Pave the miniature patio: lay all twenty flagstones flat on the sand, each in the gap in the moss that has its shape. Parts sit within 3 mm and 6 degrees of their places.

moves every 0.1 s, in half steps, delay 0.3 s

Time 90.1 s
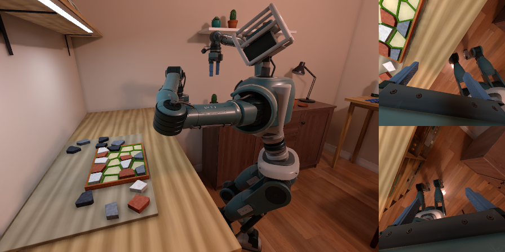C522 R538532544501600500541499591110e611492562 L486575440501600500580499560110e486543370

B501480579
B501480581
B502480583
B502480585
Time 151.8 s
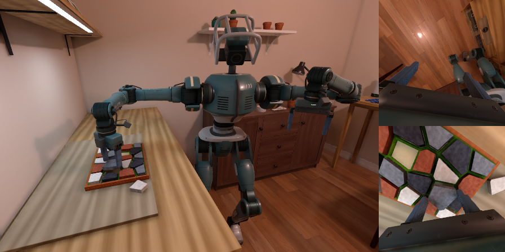C522 R423604409500600500586500449072e422549484 L618575417500600501409499542110e679543453

R500512500
R500508500500502500510
R500504500500502500507
hold
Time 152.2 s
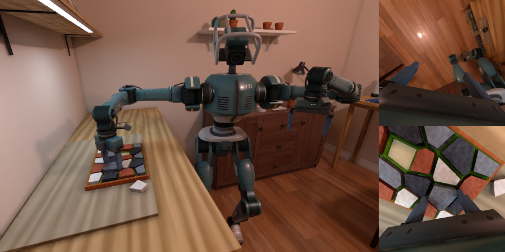C522 R423608409500600500586500449072e422549484 L618575417500600501409499542110e679543453

hold
hold
hold
R500488500
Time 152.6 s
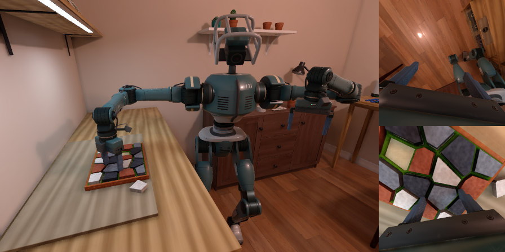C522 R423609409500600500585500448079e422549484 L618575417500600501409499542110e679543453

R501476498
R510474491500498500500
R524480481500496500492
R547488461500496500500
R567496445500494500492
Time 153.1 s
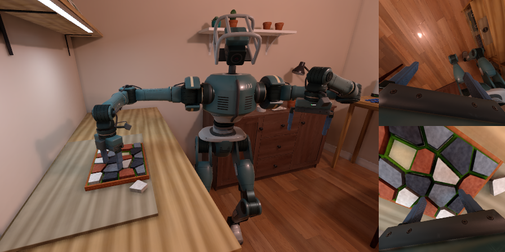C522 R423605409500600500585500448079e422549484 L618575417500600501409499542110e679543453

R579502436502494501492
R583502431500494500492
R580510434500494500494
R573518441500494500500
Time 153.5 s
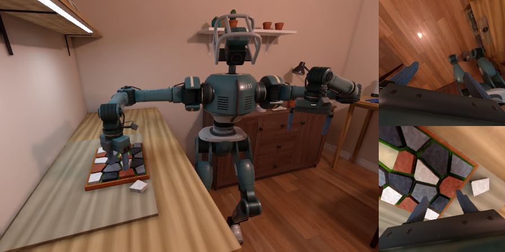C522 R434603399500600500587500451064e423549475 L618575417500600501409499542110e679543453

R553524455
R531522472498498499500
R515514488498498499500
R505508498
